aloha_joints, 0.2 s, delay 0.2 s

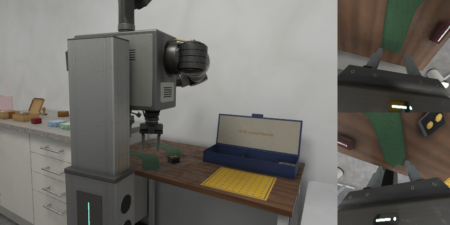R joints 85 -11 -114 119 -69 -14 11, 280 15 100, -3 2 -100, 45 -89 -4, 60. L joints 94 36 -125 115 -59 -11 -108, 438 266 100, 1 0 -100, -100 7 -1, 60. Torso joints 800. Base. Camera -773 -544 420, 91 40 -12, 41 -91 2
[1.633, 0.620, -2.177, 2.010, -1.026, -0.191, -1.885, 0.54, 1.488, -0.198, -1.997, 2.071, -1.204, -0.253, 0.191, 0.55, 0.800, 0.000, 0.000, 0.000]

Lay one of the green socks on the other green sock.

[1.634, 0.620, -2.177, 2.011, -1.027, -0.190, -1.885, 0.54, 1.509, -0.225, -2.020, 2.070, -1.212, -0.262, 0.160, 0.55, 0.800, 0.000, 0.000, 0.000]
